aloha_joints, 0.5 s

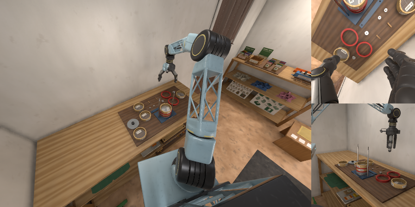R joints 30 43 26 77 -19 65 -57, 817 -192 275, -1 0 -100, 57 82 0, 135, tips 0 -80 176, 30 78 178, 0 78 178, -30 78 178. Torso joints 514. Head -17 48. Camera 16 180 884, 64 -20 -74, -29 -96 0
[0.521, 0.745, 0.453, 1.349, -0.333, 1.137, -0.995, 0.89, 0.000, -0.080, 0.176, 0.030, 0.078, 0.178, 0.000, 0.078, 0.178, -0.030, 0.078, 0.178, 0.514, -0.297, 0.838]

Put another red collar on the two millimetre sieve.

[0.497, 0.939, 0.438, 1.249, -0.411, 1.039, -1.036, 0.89, 0.000, -0.080, 0.176, 0.030, 0.078, 0.178, 0.000, 0.078, 0.178, -0.030, 0.078, 0.178, 0.514, -0.298, 0.838]
